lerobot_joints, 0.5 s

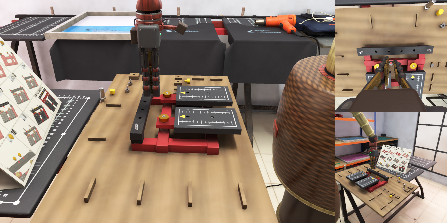R joints -6 13 36 94 -1 37 -2, 560 59 141, 0 -1 -100, 16 -99 1, 14. Torso joints 261. Camera 370 729 461, 18 -85 -50, -98 -21 -1
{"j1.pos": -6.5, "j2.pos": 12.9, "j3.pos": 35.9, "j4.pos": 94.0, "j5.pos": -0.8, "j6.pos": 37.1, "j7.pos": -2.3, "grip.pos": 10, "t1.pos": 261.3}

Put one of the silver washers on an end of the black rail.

{"j1.pos": -16.8, "j2.pos": 16.9, "j3.pos": 34.5, "j4.pos": 89.4, "j5.pos": -0.2, "j6.pos": 38.9, "j7.pos": 7.2, "grip.pos": 7, "t1.pos": 261.3}
